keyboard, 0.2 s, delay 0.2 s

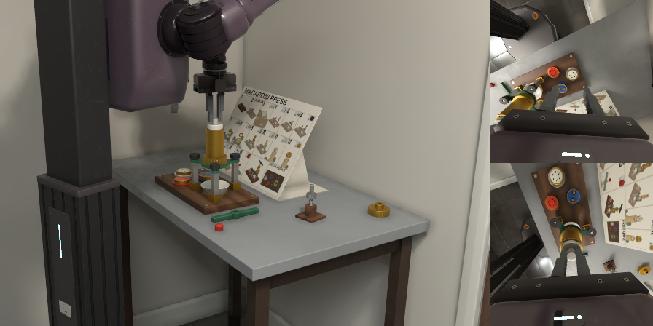R -78 381 1714, 1 100 0, 92 0 39, 17. L -208 387 1870, 0 100 -1, -7 1 100, 47. Base. Camera 630, 0 29 96, 100 -2 0

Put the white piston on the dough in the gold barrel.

R> f1 x17
